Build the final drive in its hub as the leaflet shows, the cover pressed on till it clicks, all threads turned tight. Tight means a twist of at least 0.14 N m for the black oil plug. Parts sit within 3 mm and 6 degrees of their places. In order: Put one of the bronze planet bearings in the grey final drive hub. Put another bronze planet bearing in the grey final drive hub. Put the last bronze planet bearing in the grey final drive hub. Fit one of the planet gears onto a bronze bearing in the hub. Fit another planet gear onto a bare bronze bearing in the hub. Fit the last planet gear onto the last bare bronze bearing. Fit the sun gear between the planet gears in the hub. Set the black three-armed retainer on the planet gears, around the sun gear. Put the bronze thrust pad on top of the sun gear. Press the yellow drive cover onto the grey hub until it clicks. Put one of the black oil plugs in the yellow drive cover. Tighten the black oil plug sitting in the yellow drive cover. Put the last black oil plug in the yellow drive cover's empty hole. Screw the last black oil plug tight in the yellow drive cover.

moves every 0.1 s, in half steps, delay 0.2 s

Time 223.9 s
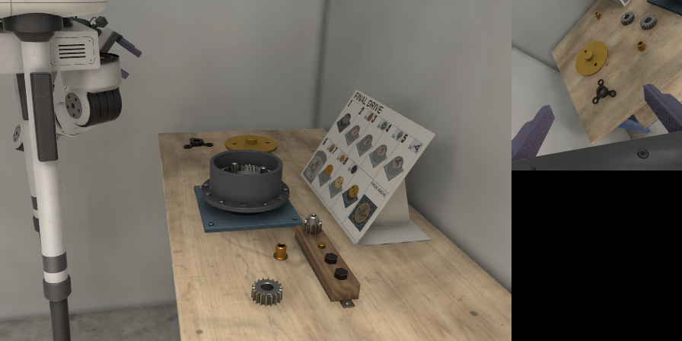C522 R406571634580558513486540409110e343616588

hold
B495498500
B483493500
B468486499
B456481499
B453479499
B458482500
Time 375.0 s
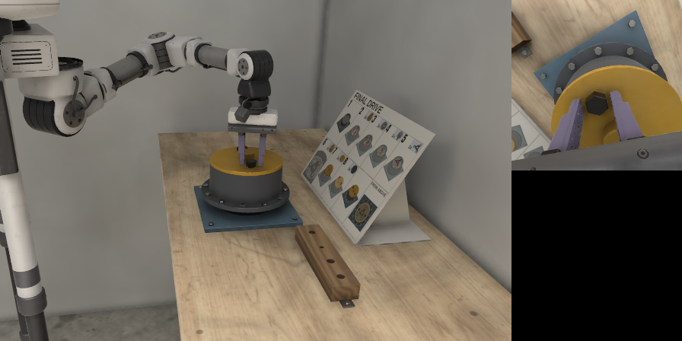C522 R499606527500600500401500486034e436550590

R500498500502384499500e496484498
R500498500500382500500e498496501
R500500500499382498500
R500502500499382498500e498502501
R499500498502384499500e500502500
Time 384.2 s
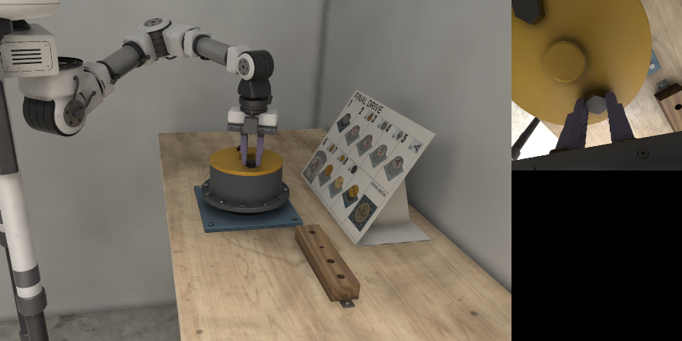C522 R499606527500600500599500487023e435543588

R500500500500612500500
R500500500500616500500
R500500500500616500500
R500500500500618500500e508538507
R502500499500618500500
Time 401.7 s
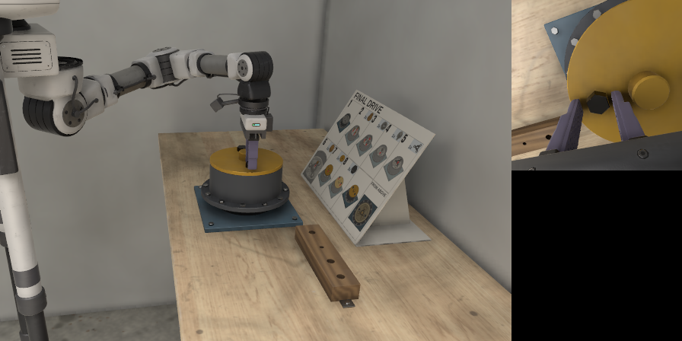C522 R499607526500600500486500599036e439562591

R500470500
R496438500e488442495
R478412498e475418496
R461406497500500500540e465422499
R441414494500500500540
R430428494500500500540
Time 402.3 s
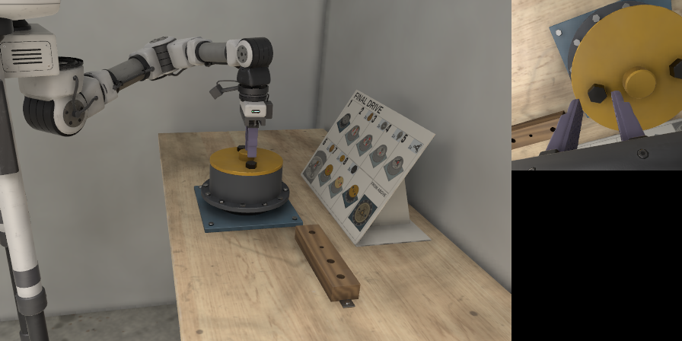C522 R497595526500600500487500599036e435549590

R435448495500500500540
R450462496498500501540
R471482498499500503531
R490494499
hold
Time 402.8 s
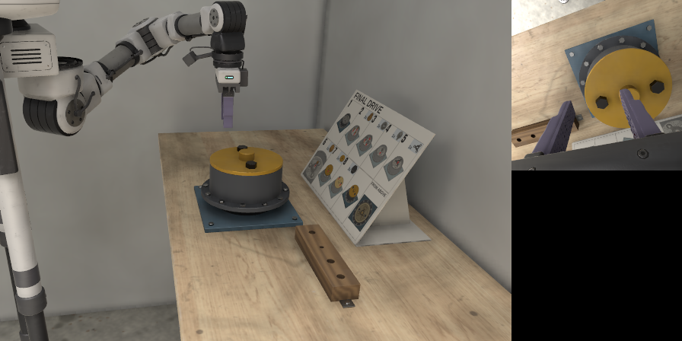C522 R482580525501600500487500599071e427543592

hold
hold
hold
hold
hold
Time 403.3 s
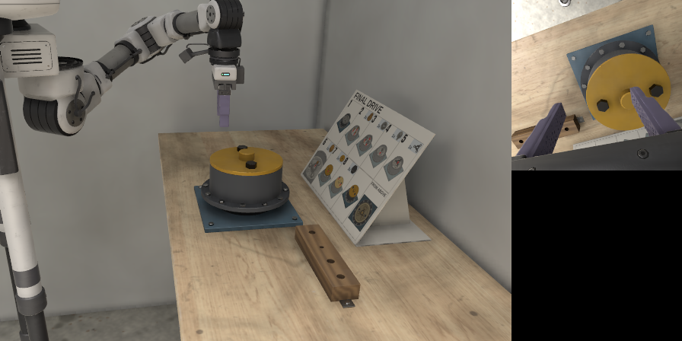C522 R482580525500600500487500599080e427543592

hold
hold
hold
hold
hold
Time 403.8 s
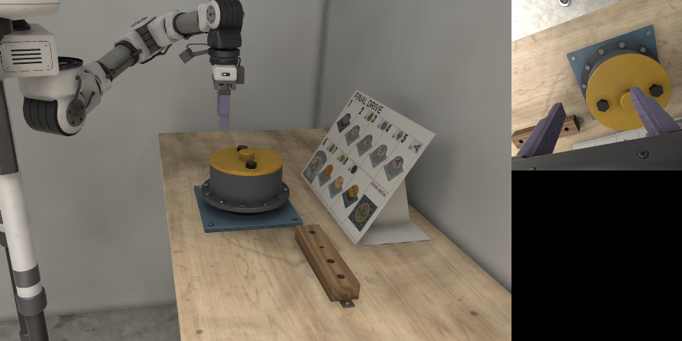C522 R482580525500600500487500599080e427543592

done
